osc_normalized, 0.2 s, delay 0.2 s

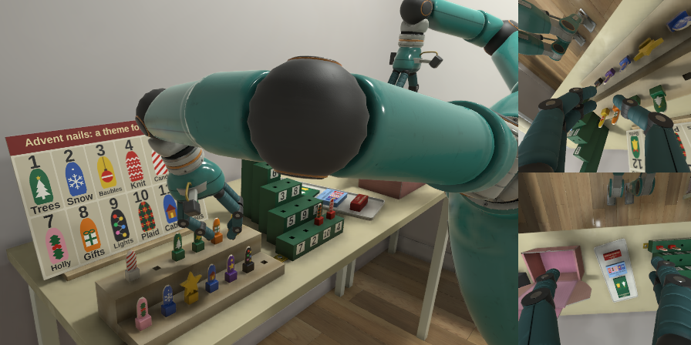R 393 -197 296, 0 0 -100, 0 100 0, 126, tips 0 -75 146, 12 74 147, -12 74 147. L 415 392 133, -2 -43 -90, 72 62 -31, 22, tips 0 20 145, 12 -19 147, -12 -19 147. Base. Camera -59 794 449, 66 -68 -32, -71 -70 4

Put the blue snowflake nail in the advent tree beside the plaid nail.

[0.000, 0.000, 0.000, 0.000, 0.000, 0.000, -1.00, 0.000, 0.000, 0.000, 0.000, 0.000, 0.000, 0.000, 0.000, 0.000, -0.011, 0.255, -0.074, -0.007, -0.019, 0.001, 0.65, 0.000, 0.000, 0.000, 0.000, 0.000, 0.000, 0.000, 0.000, 0.000, 0.000, 0.000, 0.000]
